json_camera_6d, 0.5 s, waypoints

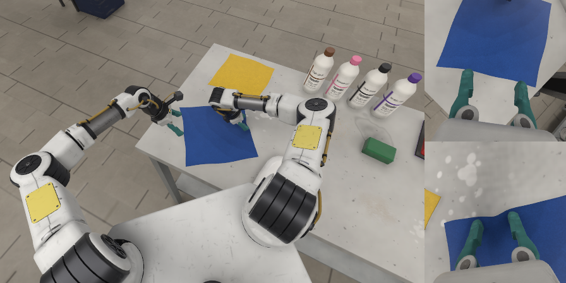R 127 -80 914, 52 34 78, 16 86 -48, 44. L -124 -67 827, 52 35 78, 15 86 -49, 72. Camera 774, 0 -49 -87
{"right": {"position": [0.127, -0.080, 0.914], "rotation": [0.836, -0.382, -0.395, 0.165, 0.860, -0.484], "gripper": 0.044}, "left": {"position": [-0.124, -0.067, 0.827], "rotation": [0.838, -0.371, -0.399, 0.147, 0.859, -0.489], "gripper": 0.072}}

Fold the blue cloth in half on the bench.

{"right": {"position": [0.125, -0.082, 0.921], "rotation": [0.836, -0.383, -0.394, 0.165, 0.859, -0.485], "gripper": 0.072}, "left": {"position": [-0.124, -0.067, 0.828], "rotation": [0.838, -0.372, -0.399, 0.148, 0.859, -0.491], "gripper": 0.072}}
